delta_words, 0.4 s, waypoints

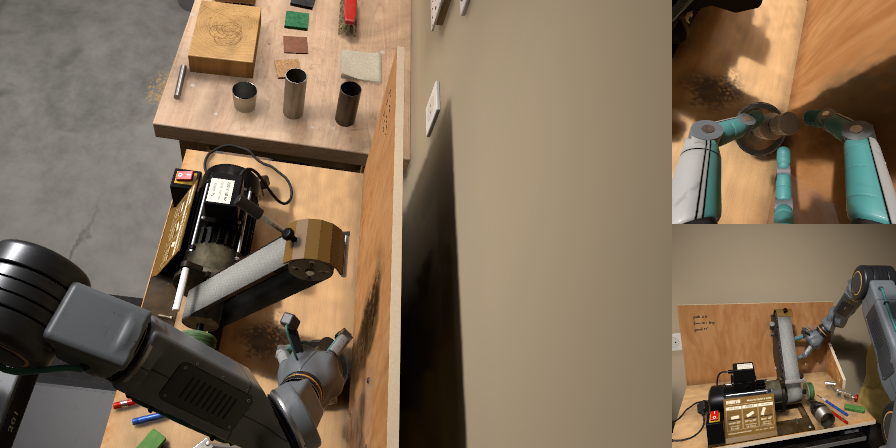R 92 884 335, 27 72 64, 95 -11 -28, 52, tips 0 -34 146, 29 17 146, -29 16 146. Camera 1015, 10 83 55, 99 -12 0

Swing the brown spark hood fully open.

R left 34 up 78 near 24 tipnear 3 cw 8 close 10t500506500i495497500m505497500
